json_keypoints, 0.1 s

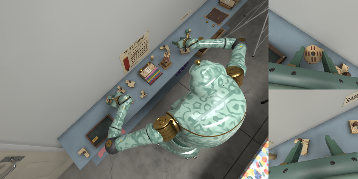R 589 -331 129, 79 -10 -61, -12 -99 0, 67. L 502 398 92, 62 44 -64, 57 -82 0, 48. Base. Camera 29 382 1182, 36 -15 -92, -57 -82 -9
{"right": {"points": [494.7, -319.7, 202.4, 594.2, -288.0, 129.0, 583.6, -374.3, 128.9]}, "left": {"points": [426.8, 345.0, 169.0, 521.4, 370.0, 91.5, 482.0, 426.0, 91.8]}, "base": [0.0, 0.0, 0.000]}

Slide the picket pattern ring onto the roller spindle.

{"right": {"points": [494.6, -319.7, 202.5, 594.1, -288.0, 129.1, 583.6, -374.2, 129.0]}, "left": {"points": [424.6, 301.0, 182.8, 520.5, 318.6, 106.1, 490.1, 373.2, 106.1]}, "base": [-0.1, -0.1, 0.000]}
